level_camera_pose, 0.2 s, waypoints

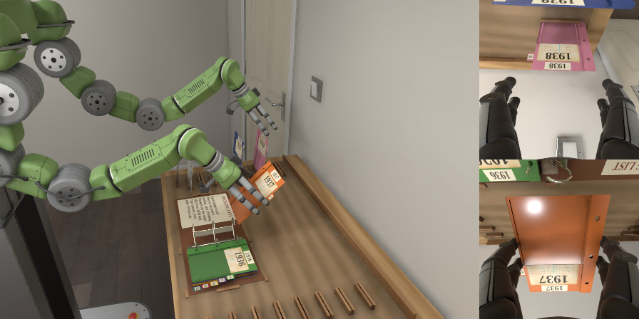R 31 548 844, 66 73 18, -25 -1 97, 121, tips 19 -68 147, 18 68 147, -18 69 148, -18 -69 147. L 87 486 1235, 54 83 14, -25 0 97, 126, tips 18 76 146, 18 -76 146, -18 -75 146, -18 75 146. Base. Camera 719, -1 46 89, 100 1 0
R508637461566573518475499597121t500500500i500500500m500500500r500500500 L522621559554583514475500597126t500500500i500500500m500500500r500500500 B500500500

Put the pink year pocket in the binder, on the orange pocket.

R503641453553584514475500597106t500507502i500490503m500491503r500508502 L521623561554583514475500597126
